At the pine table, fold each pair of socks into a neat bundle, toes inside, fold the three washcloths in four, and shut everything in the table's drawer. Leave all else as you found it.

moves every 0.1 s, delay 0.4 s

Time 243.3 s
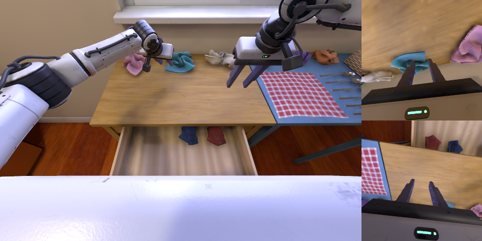C558 R551581339500597526400500500050e613513280 L480599401514576563402500521044e422548302 E500558

hold
hold
L500504503
L501508506499501499500
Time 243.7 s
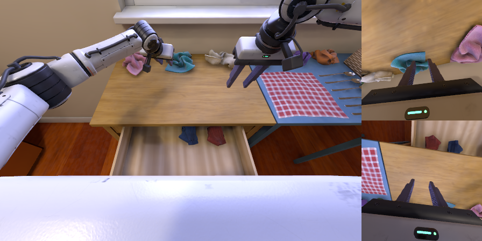C558 R551581339500597526400499500050e613513279 L480599401514576563402500521041e422548302 E500558

L502511507
L502513508500501499500
L503514508500501498500
L502514509500501498500
L502512508500501499500
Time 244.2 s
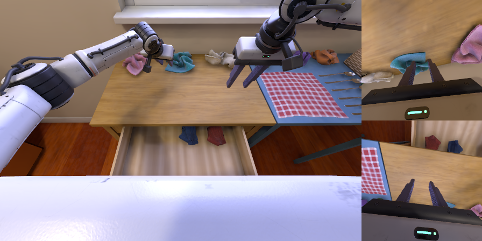C558 R551581339500597526400499500050e613513280 L480601402515577562402501522041e423549302 E500558

L501509506
L501505503500501500500
hold
hold
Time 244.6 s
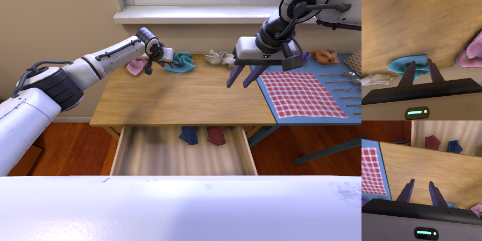C558 R551581339500597526400500500050e613513279 L481607406517577562403503523041e428551302 E500558

hold
L500501500
L500502500
L500504500
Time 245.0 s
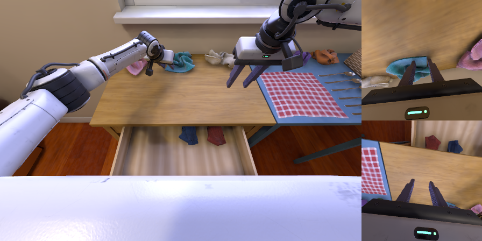C558 R551581339500597526400500500050e613513280 L482610407518577561403503525041e431552302 E500558

L500504500
L500505500
L500505500
L500505500499500500493
hold
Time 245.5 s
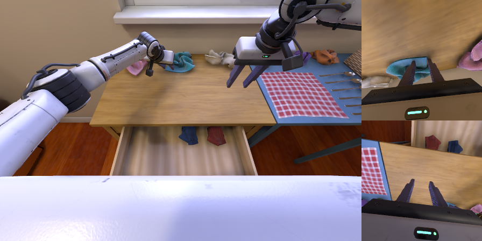C558 R551581339500597526400499500050e613513280 L482611407518577561403503525041e431552302 E500558

L500505500500500500493
hold
hold
hold
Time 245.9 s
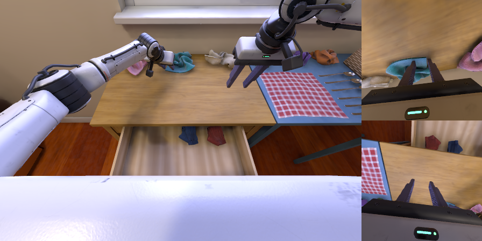C558 R551581339500597526400499500050e613513280 L482611408519576562403504525041e431553302 E500558

L498505500499499501493
hold
hold
hold
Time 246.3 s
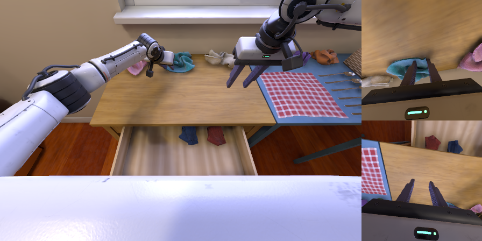C558 R551581339500597526400499500050e613513280 L482611408520576562403505525034e430553302 E500558

L497505500499500502492
hold
L497506500
hold
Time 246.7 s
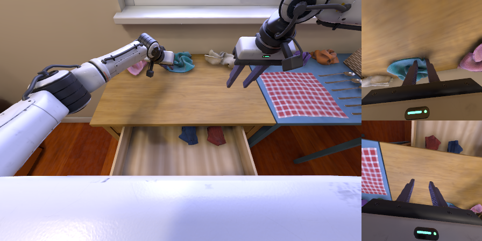C558 R551581339500597526400499500050e613513280 L482611408519576562403505524027e431553302 E500558

L497506500499500501493
hold
hold
L497505500499499501500
L497506500499499501494
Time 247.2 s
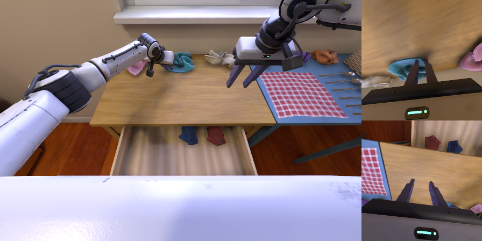C558 R551581339500597526400499500050e613513280 L482611408519576562403504525020e431553302 E500558

hold
L498506499
hold
L497506499499500501495
